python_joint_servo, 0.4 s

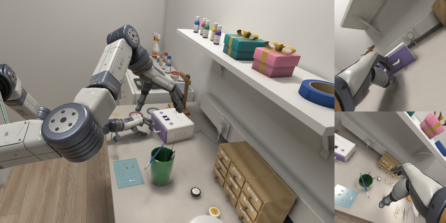R joints 105 18 -72 81 67 -96 58, 525 -26 359, 0 0 -100, 100 0 0, 96, tips 15 -12 123, 21 106 124, 4 106 125, -13 107 122, -28 104 102. L joints 10 30 -16 81 -52 -20 86, 584 316 32, 69 15 -71, -70 -13 -71, 21, tips 15 -28 125, 24 -65 125, 6 -64 125, -10 -41 66, -22 -39 60. Torso joints 521. Camera 352 -606 689, 29 82 -49, 96 -28 10
right.servo_j([1.829, 0.316, -1.258, 1.410, 1.176, -1.684, 1.014])
right.gripper.move(0.096)
right.move_thumb(0.015, -0.012, 0.123)
right.move_index(0.021, 0.106, 0.124)
right.move_middle(0.004, 0.106, 0.125)
right.move_ring(-0.013, 0.107, 0.122)
right.move_little(-0.028, 0.104, 0.102)
left.servo_j([0.170, 0.532, -0.278, 1.409, -0.908, -0.349, 1.498])
left.gripper.move(0.021)
left.move_thumb(0.015, -0.028, 0.125)
left.move_index(0.024, -0.065, 0.125)
left.move_middle(0.006, -0.064, 0.125)
left.move_ring(-0.010, -0.041, 0.066)
left.move_little(-0.022, -0.039, 0.060)
torso.move(0.521)

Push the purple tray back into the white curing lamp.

left.servo_j([0.113, 0.693, -0.348, 1.630, -0.638, -0.512, 1.375])
left.gripper.move(0.059)
left.move_thumb(0.015, -0.012, 0.125)
left.move_index(0.024, -0.085, 0.125)
left.move_middle(0.007, -0.085, 0.125)
left.move_little(-0.021, -0.040, 0.060)
